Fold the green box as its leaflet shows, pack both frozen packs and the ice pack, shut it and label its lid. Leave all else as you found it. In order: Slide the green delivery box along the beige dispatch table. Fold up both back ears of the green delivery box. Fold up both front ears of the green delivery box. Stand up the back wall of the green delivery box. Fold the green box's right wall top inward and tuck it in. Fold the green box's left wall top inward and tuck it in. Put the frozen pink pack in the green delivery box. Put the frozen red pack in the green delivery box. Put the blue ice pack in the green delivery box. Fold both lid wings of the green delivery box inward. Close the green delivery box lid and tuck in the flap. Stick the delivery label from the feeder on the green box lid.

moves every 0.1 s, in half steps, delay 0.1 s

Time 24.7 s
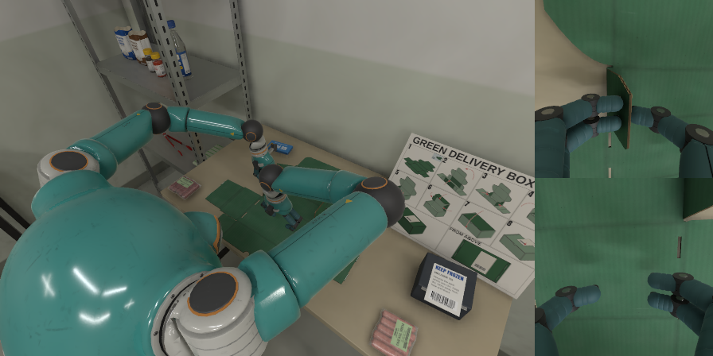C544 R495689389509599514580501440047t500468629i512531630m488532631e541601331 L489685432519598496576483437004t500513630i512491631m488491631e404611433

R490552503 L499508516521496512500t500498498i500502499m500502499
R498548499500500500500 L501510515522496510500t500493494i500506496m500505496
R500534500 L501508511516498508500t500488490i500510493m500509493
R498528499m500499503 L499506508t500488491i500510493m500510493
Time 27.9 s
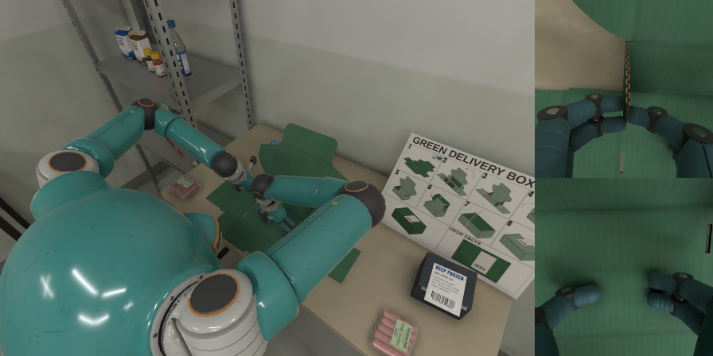C544 R493697389512599512580498440047t500467630i512531630m488531630e536608336 L477682421528589536578500438000t500510630i512494631m488495630e398608435

L515496518t500495497m500503500
Rm500501509
hold
hold
L501502503498500499500
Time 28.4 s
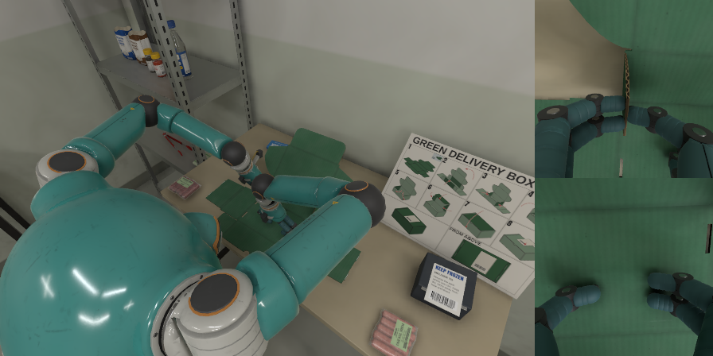C544 R493697389512599512580498440047t500468630i512531630m488531630e536608337 L479681424525592532578500438000t500510630i512494631m488495630e400605435

Rt500503500i500496500m500495505 Lt500496497i500504497m500502499
Rt500504500i500495500m500494502 L503502505t500499499i500501499m500501500
Rm500494501 L506502508t500501500i500499500m500499500
Rt500505500i500495500 L507502511t500502500i500498500m500498500
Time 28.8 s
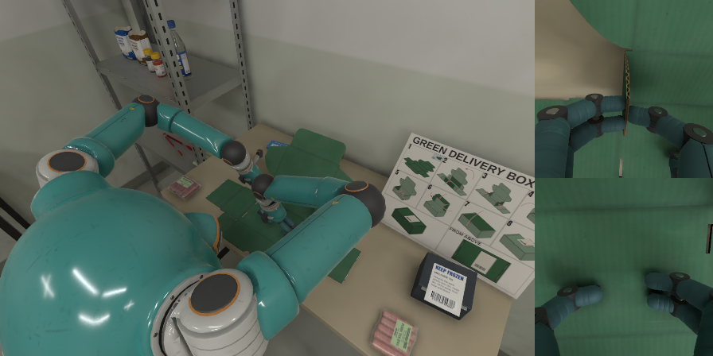C544 R493697389512599512580498440042t500470629i512528630m488530629e536608337 L479681425525592531578500438000t500511630i512494631m488495630e399605435

R498524499m500496503 L506502508t500503500i500497500m500496500
R499520497m500497503 L504502506t500504500i500496500m500495500
R499510497t500503501m500502503 L500498500497500501500t500511501i500487500m500487500
R499488496 L484478484492500506500t500510499i500486499m500486500
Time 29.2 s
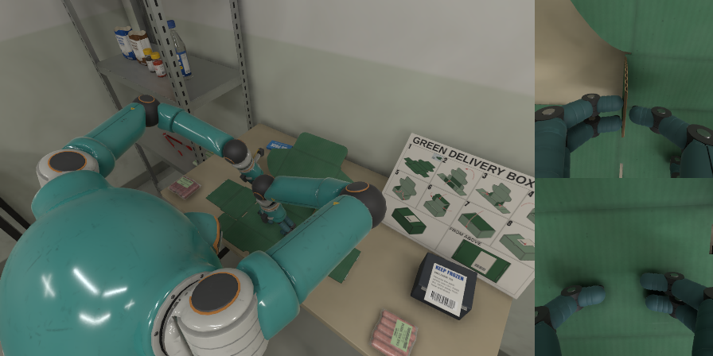C544 R492698389511598513580499440036t500473629i512524630m488529627e536608336 L480680426525592531578500438008t500515630i512490631m488490630e400605435

R501464490t500501500i500498500m500500503 L463460466486502510500
R514452465503500505500t500506497i500493498m500493499 L434462459475502511500t500503499e451462507
R526460431499500510500t500512494i500488495m500487496 L407482456466502512500e420470506
R533474408497500514500t500500501i500502501m500498501 L396506452463504509500e404488503
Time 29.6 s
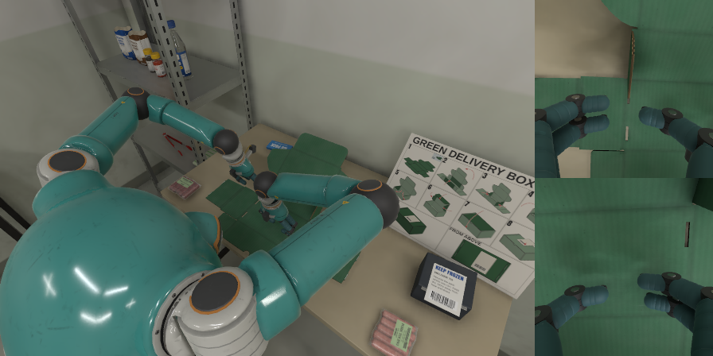C544 R494690384509599514580502440028t500478628i512519629m488526629e540604333 L470673419519597518578496437029t500524629i512478630m488478630e394599436

R536484400497498516500t500497502i500503501m500501501 L393524447465504505500e400500496
R539498397498498518500t500494504i500507503m500502503 L397540444470502502500e406508491
R543506398499498521500 L409546446475500500500
R545520397499498523500m500499501e535490372 L436562457480500502500
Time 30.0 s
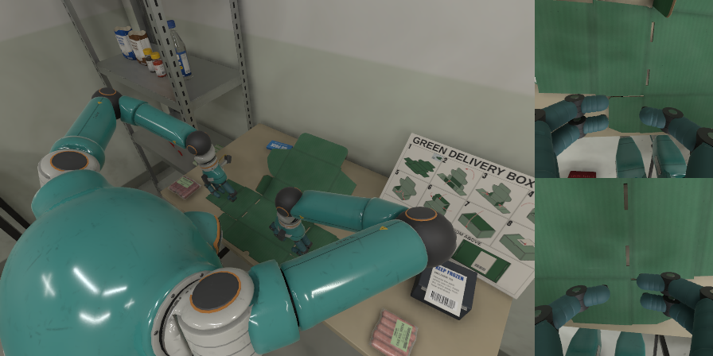C544 R502687363496599513580511440029t500477629i512521630m488524630e553599311 L447678407517598495576483438030t500524630i512477630m488477631e373598436

R542524407499500521500m500499500e523486381 L469566475489502501500
R526518443499500515500 L489546488
R509508480 L497518497497500501500
hold
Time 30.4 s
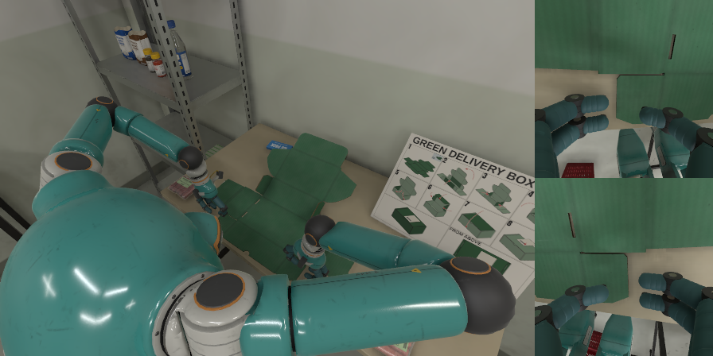C544 R509690347484598513578521441030t500476630i512523631m488523631e558597287 L441688402517598488576479438030t500524630i512477630m488477631e366603434

hold
R496524505 L502524501
R494542506 L503542503
R494546506 L501546503
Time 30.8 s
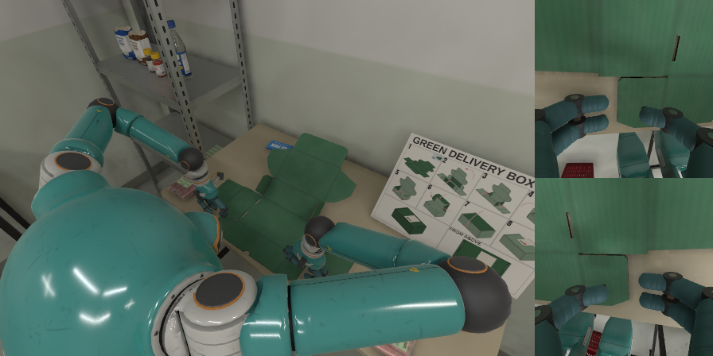C544 R508693347484598513578521441030t500476630i512523631m488523631e558598288 L441692402516598487576479439030t500524630i512477630m488477631e367604434

R496534505 L502534501
R490520509 L511520491
R482514515 L520512486
R479514518 L522510484i500499502m500499502
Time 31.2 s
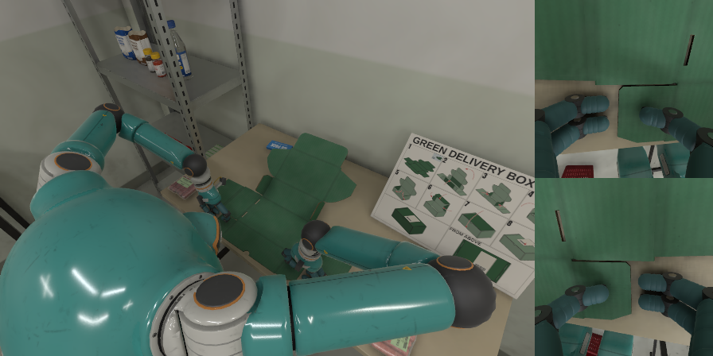C544 R507698349485598513578520441029t500476630i512522629m488522628e558602291 L443696401516598488576480439029t500524630i512478629m488478629e369609434

R480512514i500502503m500502503 L520510486
R483512511 L515508488i500498503m500498503
R483510511i500501504m500501504 L515508488
R486506510503500505500 L511504491i500502503m500502503
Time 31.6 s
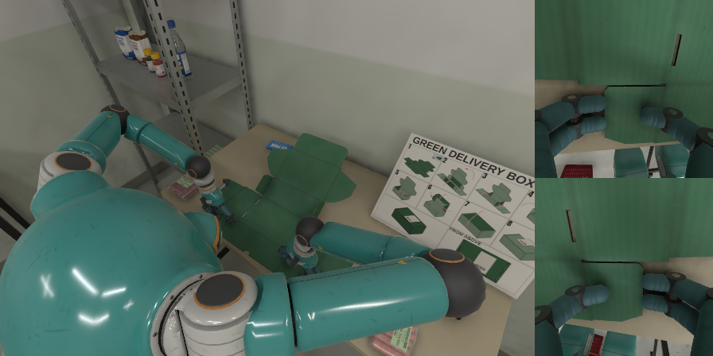C544 R505697351486598512578518440033t500476630i512525629m488525629e557604295 L445696400515598488577481439033t500524630i512474629m488474629e373611435

R489502507m500498504 L509500492
R489496507i500496502m500496503 L509494492i500505502m500505502
R489490507i500495502 L509488492
R487484508i500493501m500493501 L511480491i500507500m500507500e506486502
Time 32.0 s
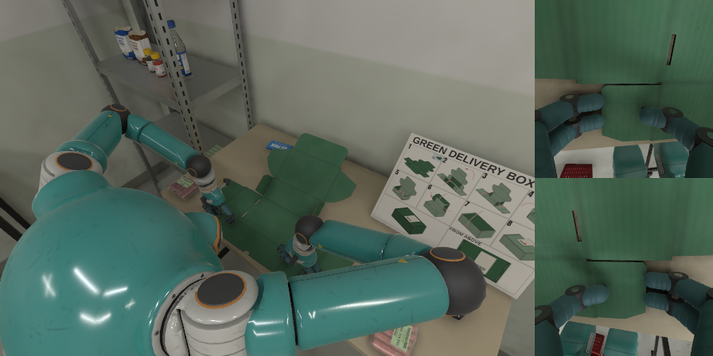C544 R504696351485598512578519440036t500476630i512529633m488529633e557603295 L446695399515598488577481439035t500524630i512472633m488472633e373610435

R486476510i500491499m500491499 L512474489i500509498m500509498e508482503
R483468513i500489497m500489497 L518468485i500511497m500511497
R475466519i500487495m500487496e495482521 L524468479i500512496m500513496
R466468526i500485494m500486495 L533468471i500514495m500514495
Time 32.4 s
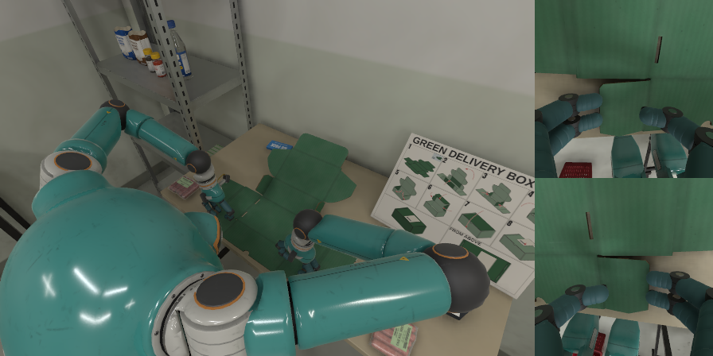C544 R503691352485598512577519440038t500476630i512531635m488531635e557601295 L447689399515598488577481439037t500524630i512470634m488470634e374607435

R457472532i500483493m500483493 L541470465i500516494m500516494
R450480536i500480492m500480493 L547480461i500518493m500518493
R446492541i500479492m500479493 L550496460i500517495m500517495
R450512536507500511500i500484496m500484497 L540514469492500493500i500509499m500509499
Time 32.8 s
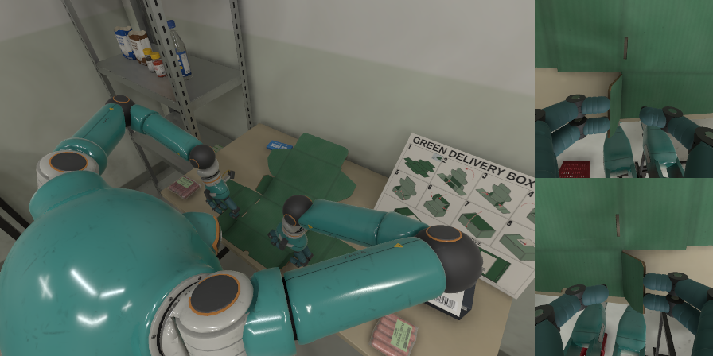C544 R497683357486598512578519440028t500476630i512520627m488520626e556596301 L454682393516598488576481438024t500524630i512483626m488483625e380604436

R464518524508500513500i500495500m500495501 L529514478491500489500i500500503m500501503
R473514518512500515500i500503505m500503505 L524512479489500483500i500495505m500494505
R475508519515500518500i500510505m500505504 L527508477486500480500i500493504m500492505
R475514519516500520500i500511505m500507504 L524516479485498482500i500491503m500491504
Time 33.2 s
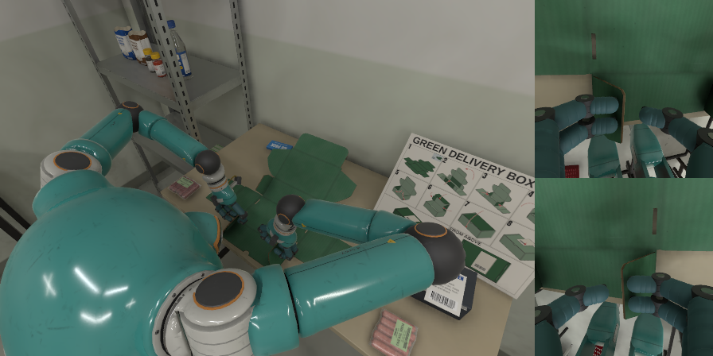C544 R489686363477595518576530442019t500476630i512512627m488512627e555602306 L460684388524595481574470440021t500524630i512486628m488485628e384610436

R476522519514500520500i500509503m500507503e501528485 L524522481485500482500i500492503m500493502
R482526517515500518500m500507503e501530485 L520526484486500480500i500495501m500494501
R485528512515500518500m500507503 L515528488486500480500
R489526507513500517500m500505501 L510526491487500483500
